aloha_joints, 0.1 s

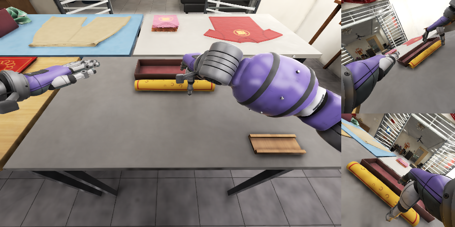R joints 96 37 -67 114 -155 75 -120, 601 -59 74, 30 5 -95, 94 17 31, 94, tips 16 -7 124, 21 99 126, 4 103 126, -12 103 122. L joints 72 90 -48 125 71 -25 26, 501 261 93, 26 -28 -92, -88 32 -35, 30, tips 56 -103 74, 27 -144 97, 4 -153 102, -17 -145 97. Torso joints 315. Base. Camera 191 0 389, 62 0 -79, 0 -100 0
[1.263, 1.565, -0.838, 2.181, 1.246, -0.438, 0.456, 0.31, 0.056, -0.103, 0.074, 0.027, -0.144, 0.097, 0.004, -0.153, 0.102, -0.017, -0.145, 0.097, 1.681, 0.646, -1.168, 1.986, -2.704, 1.303, -2.086, 0.98, 0.016, -0.007, 0.124, 0.021, 0.099, 0.126, 0.004, 0.103, 0.126, -0.012, 0.103, 0.122, 0.315, 0.000, 0.000, 0.000]

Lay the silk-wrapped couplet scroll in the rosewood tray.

[1.263, 1.565, -0.838, 2.182, 1.245, -0.438, 0.456, 0.31, 0.056, -0.103, 0.074, 0.027, -0.143, 0.097, 0.004, -0.153, 0.102, -0.017, -0.144, 0.098, 1.690, 0.608, -1.172, 1.954, -2.704, 1.336, -2.069, 0.79, 0.015, 0.004, 0.124, 0.021, 0.093, 0.126, 0.004, 0.092, 0.126, -0.012, 0.091, 0.122, 0.315, 0.000, 0.000, 0.000]
